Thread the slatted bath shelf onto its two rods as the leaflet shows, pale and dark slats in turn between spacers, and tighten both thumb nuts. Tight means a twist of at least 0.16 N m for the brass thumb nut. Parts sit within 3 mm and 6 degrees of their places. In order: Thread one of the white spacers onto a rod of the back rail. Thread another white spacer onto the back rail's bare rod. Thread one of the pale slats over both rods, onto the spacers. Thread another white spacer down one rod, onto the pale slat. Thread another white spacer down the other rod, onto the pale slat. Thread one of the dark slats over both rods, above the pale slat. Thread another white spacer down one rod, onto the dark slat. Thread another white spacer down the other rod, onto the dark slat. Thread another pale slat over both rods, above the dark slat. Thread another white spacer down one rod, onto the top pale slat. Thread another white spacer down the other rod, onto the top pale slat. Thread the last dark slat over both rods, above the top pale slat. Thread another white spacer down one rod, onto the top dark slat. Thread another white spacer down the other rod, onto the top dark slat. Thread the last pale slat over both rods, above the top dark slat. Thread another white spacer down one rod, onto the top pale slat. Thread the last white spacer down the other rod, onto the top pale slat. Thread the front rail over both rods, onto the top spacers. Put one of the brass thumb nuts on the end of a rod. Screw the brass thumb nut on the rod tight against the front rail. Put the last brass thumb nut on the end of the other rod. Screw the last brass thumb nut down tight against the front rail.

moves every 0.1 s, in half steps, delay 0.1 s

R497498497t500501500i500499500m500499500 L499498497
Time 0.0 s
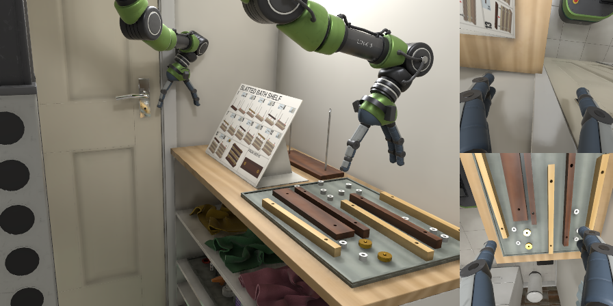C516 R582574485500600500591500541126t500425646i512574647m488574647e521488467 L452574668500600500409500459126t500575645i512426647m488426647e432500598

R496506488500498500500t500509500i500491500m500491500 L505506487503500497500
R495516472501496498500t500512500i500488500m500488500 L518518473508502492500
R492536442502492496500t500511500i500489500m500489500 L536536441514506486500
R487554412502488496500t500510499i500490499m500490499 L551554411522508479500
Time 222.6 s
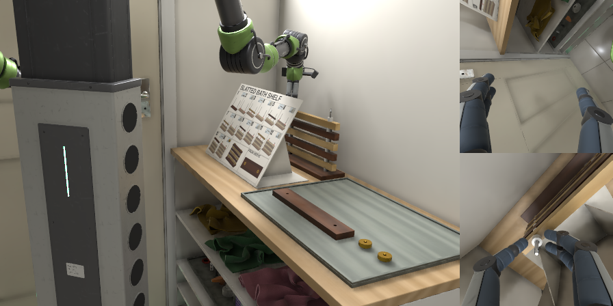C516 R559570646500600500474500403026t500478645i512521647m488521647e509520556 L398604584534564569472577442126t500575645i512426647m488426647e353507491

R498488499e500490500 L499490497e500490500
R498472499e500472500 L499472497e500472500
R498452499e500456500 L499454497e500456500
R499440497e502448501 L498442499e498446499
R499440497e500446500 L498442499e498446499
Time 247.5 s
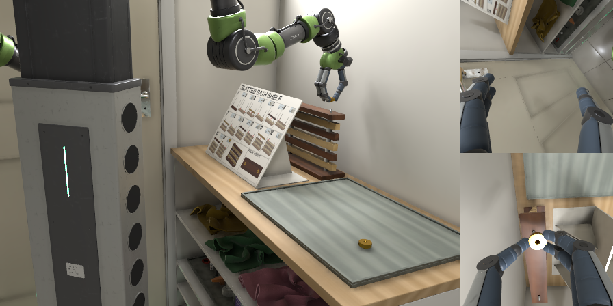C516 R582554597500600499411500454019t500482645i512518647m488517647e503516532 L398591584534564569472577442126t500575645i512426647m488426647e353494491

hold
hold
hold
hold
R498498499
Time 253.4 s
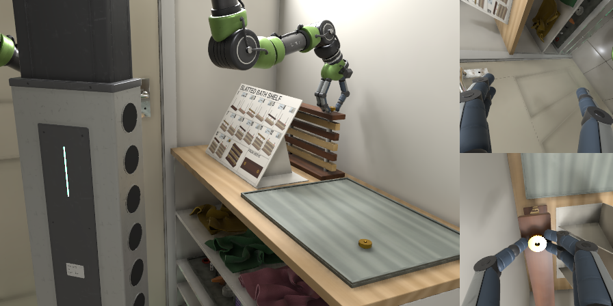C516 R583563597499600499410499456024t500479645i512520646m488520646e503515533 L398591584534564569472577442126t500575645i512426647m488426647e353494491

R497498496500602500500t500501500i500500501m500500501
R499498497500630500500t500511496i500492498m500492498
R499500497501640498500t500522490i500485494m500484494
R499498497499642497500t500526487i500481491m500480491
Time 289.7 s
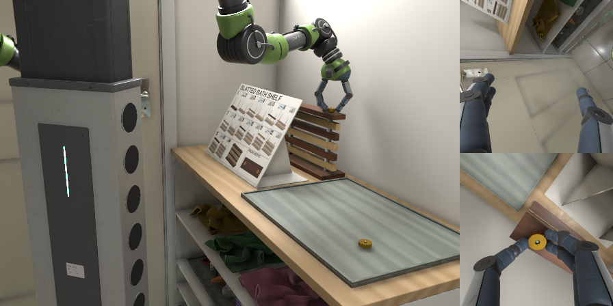C516 R583563597498600500404498528025t500480644i512522646m488522646e508513540 L398591584534564569472577442126t500575645i512426647m488426647e353494491

R500498500502382496500t500501499
R500498500504420497500
R500498500504458497500
hold
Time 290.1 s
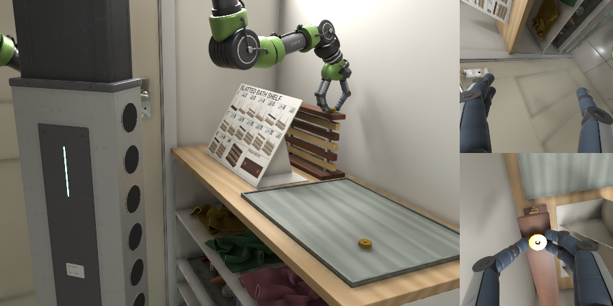C516 R583562597499600499408499460025t500480643i512522646m488522646e504515533 L398591584534564569472577442126t500575645i512426647m488426647e353494491

Rt500499501
Rt500497501i500501500m500501500
R500498500500500500500t500496501
R498498499t500502501i500496500m500496500
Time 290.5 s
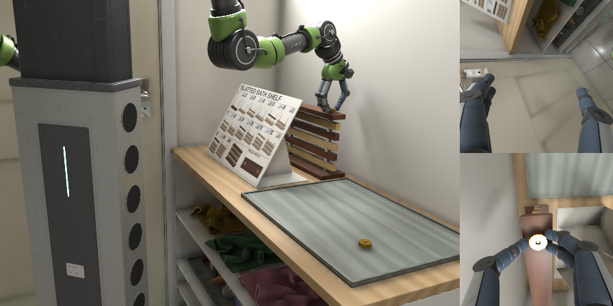C516 R584562597500600500411500454026t500479644i512522646m488522646e503516532 L398591584534564569472577442126t500575645i512426647m488426647e353494491

Rt500502501
hold
Rt500504500i500501500m500501500
R498498499500510500500t500504500i500501500
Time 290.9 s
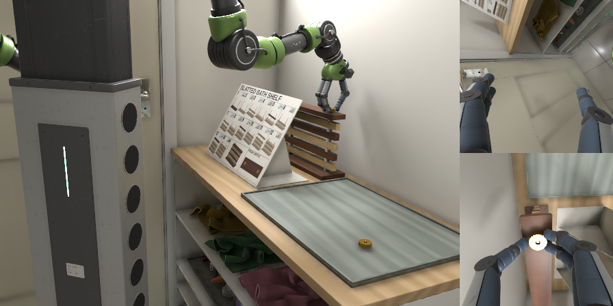C516 R583562597500600500411500454023t500480645i512519646m488520646e503516532 L398591584534564569472577442126t500575645i512426647m488426647e353494491

R499500497500526500500t500499500i500499500m500499500
R499500497500540500500t500509496i500491497m500491497
R499500497500548500500t500520491i500482494m500482494
R498498499500552500500t500529485i500478491m500477491
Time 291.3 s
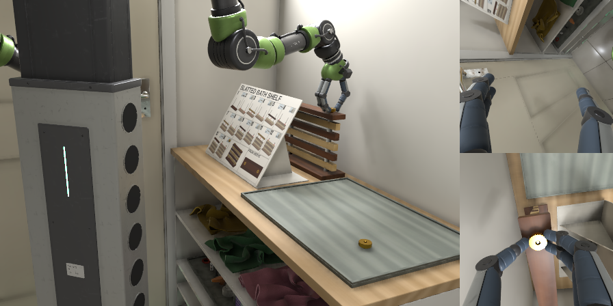C516 R583563597500600500406500465021t500481645i512519646m488520646e503516533 L398591584534564569472577442126t500575645i512426647m488426647e353494491

R498498499500552500500t500527486
R498496499500552500500m500478491
R498496499500552500500
R498496499498546499500
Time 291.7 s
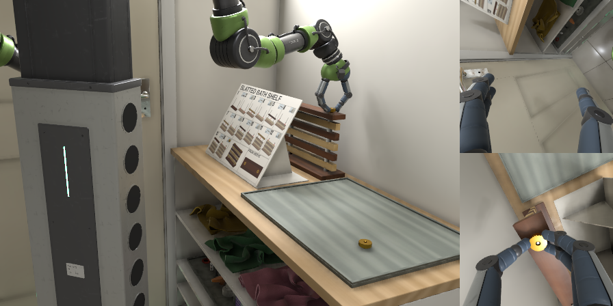C516 R584563596500600500400500494017t500483644i512516646m488518646e504515535 L398591584534564569472577442126t500575645i512426647m488426647e353494491

R497496501498536499500
R497496501500526500500
R498498499500496500500
hold
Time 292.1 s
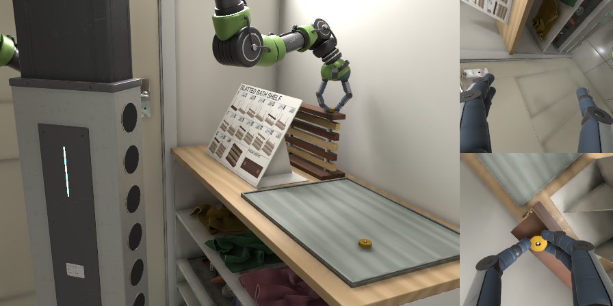C516 R583563596500600500401500517016t500484644i512516645m488518646e506514538 L398591584534564569472577442126t500575645i512426647m488426647e353494491

hold
hold
hold
R498498499501508498500t500525487m500476490
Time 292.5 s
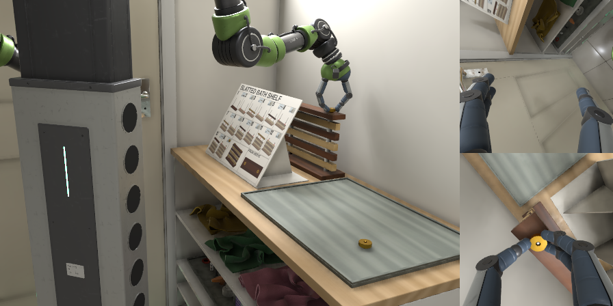C516 R583563596499600500401499512016t500484644i512516645m488518646e506514537 L398591584534564569472577442126t500575645i512426647m488426647e353494491

R498496499501518498500
R498496499501526498500
R498496499500530500500
R498496499500526500500
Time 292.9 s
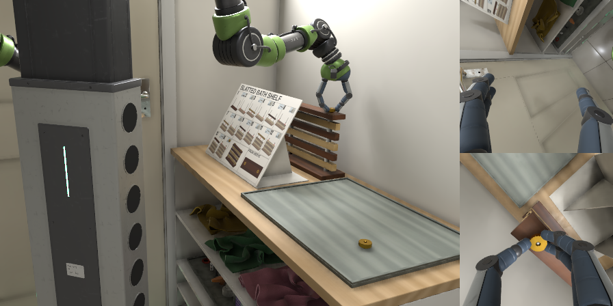C516 R583563596500600500402500522016t500484644i512515645m488519646e506514538 L398591584534564569472577442126t500575645i512426647m488426647e353494491

R498496499498522499500
hold
hold
hold
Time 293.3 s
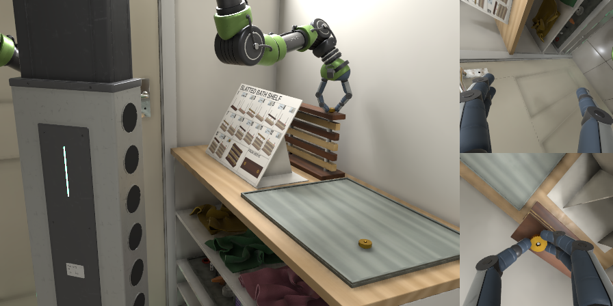C516 R583563596500600500405500532016t500484643i512515645m488519646e507513539 L398591584534564569472577442126t500575645i512426647m488426647e353494491

hold
R499496502501494498500t500513495i500491497m500487496
R499496502501488498500t500499500i500499500m500499500
R500496500500486500500t500499500i500501500m500501500
R498494499500490500500t500498500i500503500m500503500
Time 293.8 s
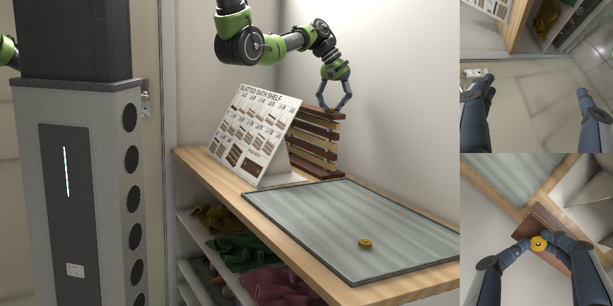C516 R583562596501600500404500529018t500482644i512516646m488519647e507513539 L398591584534564569472577442126t500575645i512426647m488426647e353494491

Rt500498500i500503500m500504500
Rt500497500i500503500
Ri500503499
Rt500499500
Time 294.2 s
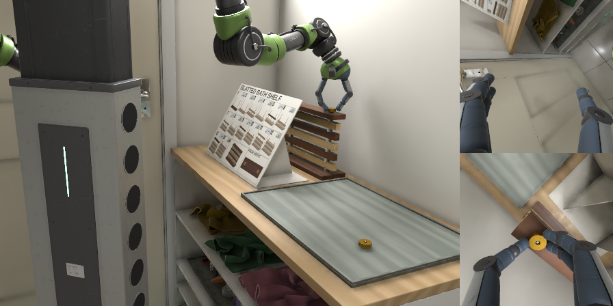C516 R583562596501600500403500525026t500479644i512520646m488524647e507514539 L398591584534564569472577442126t500575645i512426647m488426647e353494491

Rt500498500i500504500
Rt500497501m500501500
Rt500497501i500503501
R497494496t500497501
R498472487
R496450470500504500500
